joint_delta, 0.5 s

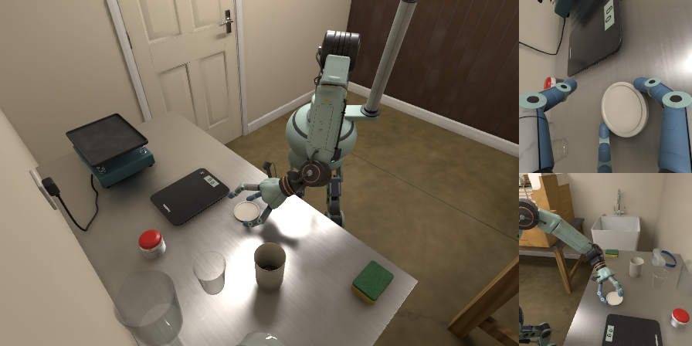R joints 13 36 95 -70 56 -50, 487 -326 34, -3 -81 -58, 2 58 -82, 94, tips 0 -55 147, 49 25 146, -49 25 146. Torso joints 236. Camera 1100 -250 733, -74 -3 -68, -3 100 -1

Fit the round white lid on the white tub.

R484427517484500444499t500500500i498503500m502503500
